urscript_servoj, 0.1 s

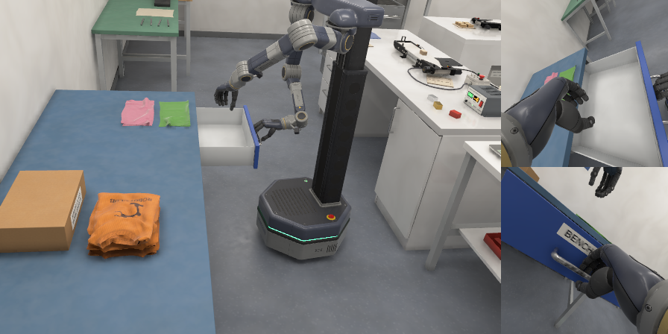R joints -39 3 -47 55 -73 -83 123, 335 28 689, 61 -8 -79, 78 -11 61, 21, tips 15 28 124, 21 66 126, 4 63 124, -12 66 122, -27 69 110. L joints 32 100 -131 84 -20 22 108, 509 91 902, 2 -5 -100, -34 94 -6, 36, tips 15 -21 125, 21 -72 125, 4 -72 125, -13 -73 122, -28 -74 109. Torso joints 611. Base. Camera 993 1914 1727, -27 -81 -52, -96 28 7
servoj([-0.6802, 0.0556, -0.8172, 0.9537, -1.2811, -1.4544, 2.1483]) # right
rq_move(198) # right
set_thumb([0.015, 0.028, 0.124]) # right
set_index([0.021, 0.066, 0.126]) # right
set_middle([0.004, 0.063, 0.124]) # right
set_ring([-0.012, 0.066, 0.122]) # right
set_little([-0.027, 0.069, 0.110]) # right
servoj([0.5655, 1.7453, -2.2907, 1.4707, -0.3502, 0.3915, 1.8813]) # left
rq_move(160) # left
set_thumb([0.015, -0.021, 0.125]) # left
set_index([0.021, -0.072, 0.125]) # left
set_middle([0.004, -0.072, 0.125]) # left
set_ring([-0.013, -0.073, 0.122]) # left
set_little([-0.028, -0.074, 0.109]) # left
set_torso([0.611])
set_base([0.000, 0.000, 0.0000])

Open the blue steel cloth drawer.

servoj([-0.6796, 0.0495, -0.8159, 0.9745, -1.2782, -1.4621, 2.1304]) # right
rq_move(185) # right
set_thumb([0.015, 0.027, 0.124]) # right
set_index([0.021, 0.067, 0.126]) # right
set_middle([0.003, 0.070, 0.125]) # right
set_thumb([0.014, -0.021, 0.124]) # left
set_index([0.021, -0.071, 0.125]) # left
set_middle([0.004, -0.071, 0.125]) # left
set_little([-0.028, -0.075, 0.109]) # left
